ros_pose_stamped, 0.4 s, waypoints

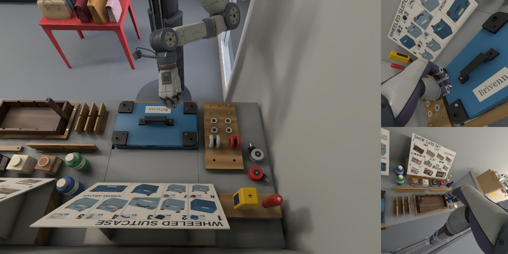R 446 68 466, 0 0 -100, 100 0 0, 96, tips 15 -12 123, 21 106 124, 4 106 125, -13 107 122, -28 104 102. L 318 439 124, -13 18 -98, -82 -57 0, 0, tips 16 -39 125, 24 -56 125, 7 -53 126, -10 -41 64, -21 -40 58. Base. Camera 618 762 723, -38 -30 -87, -63 78 1
right_pose: {position: {x: 0.4459, y: 0.0675, z: 0.4660}, orientation: {x: 0.707, y: 0.707, z: 0.000, w: 0.001}}
right_gripper: {position: 0.0960}
right_thumb: {thumb_x: 0.0149, thumb_y: -0.0120, thumb_z: 0.1231}
right_index: {index_x: 0.0211, index_y: 0.1056, index_z: 0.1242}
right_middle: {middle_x: 0.0039, middle_y: 0.1063, middle_z: 0.1253}
right_ring: {ring_x: -0.0126, ring_y: 0.1067, ring_z: 0.1216}
right_little: {little_x: -0.0282, little_y: 0.1043, little_z: 0.1022}
left_pose: {position: {x: 0.3183, y: 0.4395, z: 0.1235}, orientation: {x: -0.880, y: 0.462, z: 0.097, w: 0.049}}
left_gripper: {position: 0.0001}
left_thumb: {thumb_x: 0.0156, thumb_y: -0.0395, thumb_z: 0.1248}
left_index: {index_x: 0.0237, index_y: -0.0559, index_z: 0.1254}
left_middle: {middle_x: 0.0066, middle_y: -0.0533, middle_z: 0.1257}
left_ring: {ring_x: -0.0103, ring_y: -0.0408, ring_z: 0.0640}
left_little: {little_x: -0.0211, little_y: -0.0398, little_z: 0.0577}
base: {forward: 0.0000, left: 0.0000, turn_left: 0.000}

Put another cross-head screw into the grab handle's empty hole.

right_pose: {position: {x: 0.4461, y: 0.0677, z: 0.4656}, orientation: {x: 0.707, y: 0.707, z: 0.000, w: 0.000}}
left_pose: {position: {x: 0.4253, y: 0.3725, z: 0.1107}, orientation: {x: -0.818, y: 0.566, z: 0.088, w: 0.057}}
left_gripper: {position: 0.0000}
left_thumb: {thumb_x: 0.0154, thumb_y: -0.0440, thumb_z: 0.1234}
left_index: {index_x: 0.0231, index_y: -0.0546, index_z: 0.1252}
left_middle: {middle_x: 0.0063, middle_y: -0.0503, middle_z: 0.1245}
left_ring: {ring_x: -0.0104, ring_y: -0.0408, ring_z: 0.0639}
left_little: {little_x: -0.0206, little_y: -0.0399, little_z: 0.0576}
base: {forward: 0.0001, left: -0.0002, turn_left: 0.000}
